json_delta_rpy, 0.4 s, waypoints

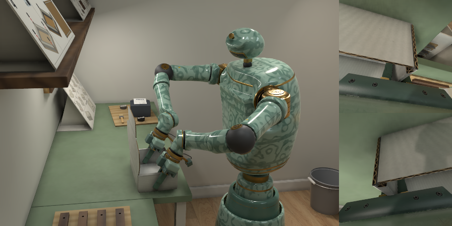R 540 -35 23, 50 0 -87, 2 100 1, 10. L 542 194 29, 52 -1 -85, 1 100 0, 15. Base. Camera 819 1412 766, -24 -91 -33, -97 25 2

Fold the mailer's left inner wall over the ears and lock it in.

{"right": {"position": {"x": -0.2, "y": 1.1, "z": -9.0}, "rotation": {"roll": 0.1, "pitch": -1.5, "yaw": 0.3}}, "left": {"position": {"x": 7.1, "y": 2.1, "z": 0.2}, "rotation": {"roll": -0.2, "pitch": -0.8, "yaw": 0.5}, "grip": 0.08}, "base": {"forward": 0.2, "left": 0.1, "turn_left": 0.0}}
